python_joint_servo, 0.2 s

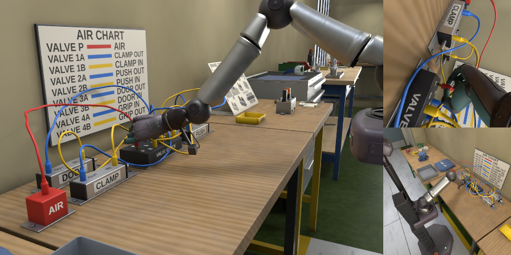R joints 2 62 22 85 1 -33 -94, 765 144 72, 81 -37 -45, 42 91 1, 2, tips 17 34 106, 18 57 108, 7 45 62, -10 43 56, -22 42 50. Torso joints 723. Base. Camera 126 967 366, 45 -86 -24, -89 -46 -2
arm.servo_j([0.032, 1.089, 0.383, 1.475, 0.024, -0.584, -1.639])
arm.gripper.move(0.002)
arm.move_thumb(0.017, 0.034, 0.106)
arm.move_index(0.018, 0.057, 0.108)
arm.move_middle(0.007, 0.045, 0.062)
arm.move_ring(-0.010, 0.043, 0.056)
arm.move_little(-0.022, 0.042, 0.050)
torso.move(0.723)
base.move(0.000, 0.000, 0.000)

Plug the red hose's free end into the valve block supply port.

arm.servo_j([0.031, 1.096, 0.382, 1.472, 0.021, -0.588, -1.638])
arm.gripper.move(0.000)
arm.move_thumb(0.019, 0.051, 0.096)
arm.move_index(0.022, 0.040, 0.097)
arm.move_ring(-0.011, 0.043, 0.055)
arm.move_little(-0.021, 0.042, 0.050)
